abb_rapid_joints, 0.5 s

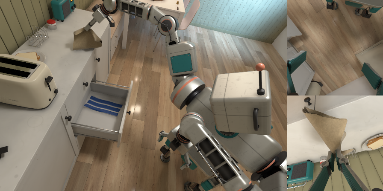R joints 50 141 -58 59 -27 57 150, 451 -974 998, 40 -50 -77, 78 62 0, 6. L joints 165 0 -86 99 -98 109 -115, 489 -79 835, 0 0 -100, 0 100 0, 144. Torso joints 19. Camera 878 -5 1572, -51 -43 -75, -77 61 17
T_ROB_R: MoveAbsJ [50.1,141.0,-58.4,59.5,-26.7,56.7,149.5], vmax, fine, tool0;
T_ROB_R: g_MoveTo 6.5;
T_ROB_L: MoveAbsJ [164.5,-0.2,-85.9,99.2,-97.6,108.7,-114.5], vmax, fine, tool0;
T_ROB_L: g_MoveTo 144.0;
Set_torso [19.3];

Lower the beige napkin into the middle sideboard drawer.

T_ROB_R: MoveAbsJ [53.5,145.9,-59.9,60.5,-27.6,63.8,145.0], vmax, fine, tool0;
T_ROB_L: MoveAbsJ [164.5,-0.1,-85.8,99.4,-97.6,108.6,-114.4], vmax, fine, tool0;
